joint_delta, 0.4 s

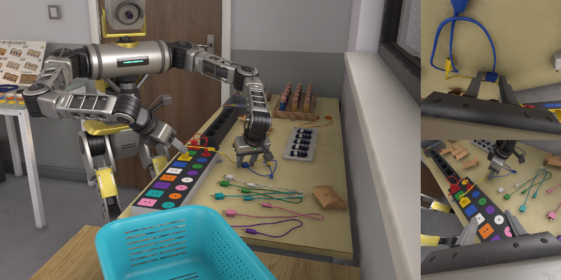R joints 78 29 -77 69 -58 74 -71, 511 -32 899, -19 71 -68, 97 26 0, 60. L joints 76 30 -93 59 -87 105 17, 460 254 766, -49 12 -86, -23 -97 0, 37. Torso joints 330. Base. Camera 1517 -502 1320, -81 47 -34, 50 86 0

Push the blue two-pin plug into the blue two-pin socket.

L500500501501499500500463 B500500500
